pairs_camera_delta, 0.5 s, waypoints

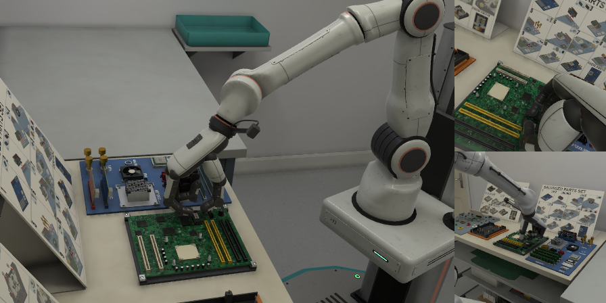R -67 141 1272, 9 94 33, -97 16 -20, 3, tips 25 49 154, 25 85 156, 9 61 105, -14 57 94, -30 55 85. Base. Camera 791, 11 -86 -49

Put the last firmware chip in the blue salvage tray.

position x=-1 y=+15 z=+10 grip=-1 thumb thumb_x=+0 thumb_y=-1 thumb_z=+0 index index_x=-1 index_y=+0 index_z=+1 middle middle_x=+0 middle_y=+0 middle_z=+0 ring ring_x=+0 ring_y=+0 ring_z=+0 little little_x=+0 little_y=+0 little_z=+0 | base forward=+0 left=+0 turn_left=+0.0
